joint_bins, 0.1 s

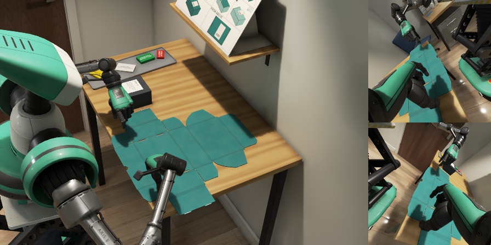R joints 28 57 -27 129 89 -73 -39, 353 -118 79, 0 8 -100, 4 100 8, 48, tips 15 3 124, 16 88 123, 6 44 74, -10 40 66, -21 39 60. L joints 7 59 -1 125 96 -82 -54, 355 210 77, 0 -7 -100, -4 100 -7, 46, tips 15 -3 124, 15 -84 118, 6 -43 74, -10 -40 66, -22 -39 60. Torso joints 224. Base. Camera -45 -1075 1255, 35 66 -66, 89 -45 2

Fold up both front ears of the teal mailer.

126 128 127 127 126 130 127 93 128 132 122 128 126 126 128 128 128 128 128 128 128 128 128 127 127 127 127 126 129 126 94 128 123 122 128 130 125 128 128 128 128 128 128 128 128 128 128 128 128 128
